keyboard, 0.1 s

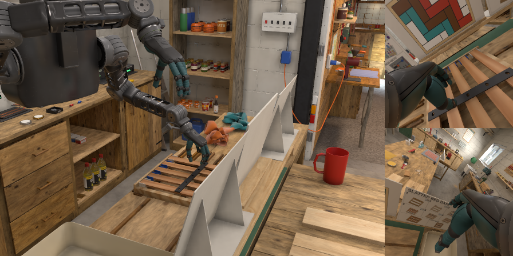R -55 276 1044, 0 100 0, 76 0 -65, 96, tips 15 -12 123, 21 106 124, 4 106 125, -13 107 122. L 31 740 1552, 1 100 -7, -91 4 41, 40, tips 15 -19 124, 23 -74 126, 6 -74 125, -10 -41 66. Base. Camera 866, 1 35 93, 100 -2 0

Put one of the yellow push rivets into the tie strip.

B -2 4 0.0
